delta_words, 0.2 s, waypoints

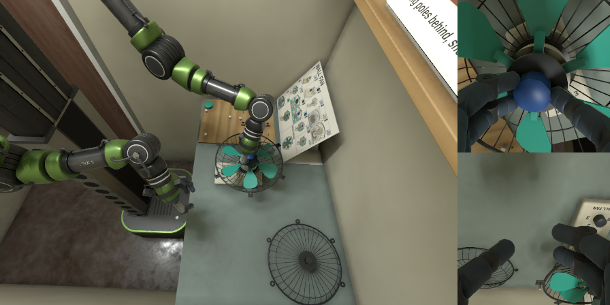R -128 653 214, 34 94 6, -18 0 98, 34, tips 0 -26 146, 12 25 146, -12 25 147. L 83 688 393, 8 99 11, -53 14 -84, 25, tips 0 22 145, 12 -21 146, -12 -21 146. Base. Camera 877, 0 86 51, 100 0 0

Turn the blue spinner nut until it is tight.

R right 0 tipaway 0 open 1t500500500i500500500m500500500 L cw 35 tipleft 1 close 14t500485495i500512496m500509497 B500500500
